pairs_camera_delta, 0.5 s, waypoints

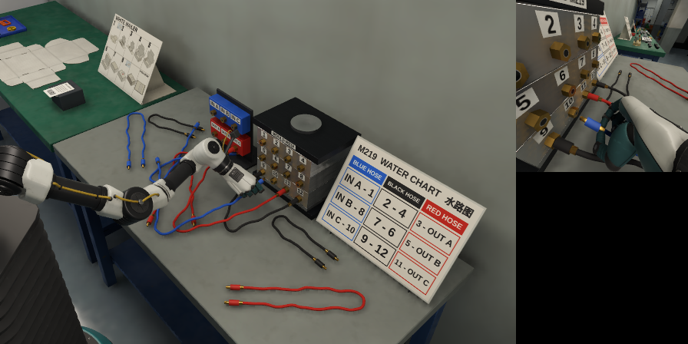R -7 59 1672, 37 44 82, 69 47 -56, 0, tips 18 35 106, 19 55 108, 6 45 62, -10 43 56, -22 42 50. Base. Camera 2010, 1 -77 -64

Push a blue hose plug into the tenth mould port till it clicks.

position x=+7 y=+7 z=+11 rotation rx=-0.1 ry=+1.1 rz=+0.4 grip=-1 thumb thumb_x=+0 thumb_y=+9 thumb_z=-4 index index_x=+1 index_y=-9 index_z=-5 middle middle_x=+0 middle_y=+0 middle_z=+0 ring ring_x=+0 ring_y=+0 ring_z=+0 little little_x=+1 little_y=-1 little_z=+0 | base forward=+0 left=+0 turn_left=+0.0
